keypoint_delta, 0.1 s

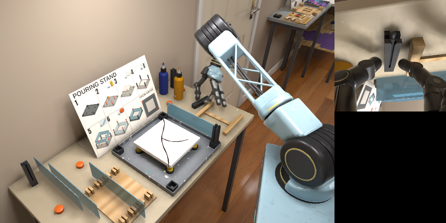R 183 860 1201, -36 82 -44, 66 -11 -74, 31, tips 0 -28 176, 30 123 159, 0 26 178, -30 125 157. Base. Camera 897, 0 62 78, 100 0 0

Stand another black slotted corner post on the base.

R500509499497501504503500497t500500500i500502498m500501499r500500500 B500500500
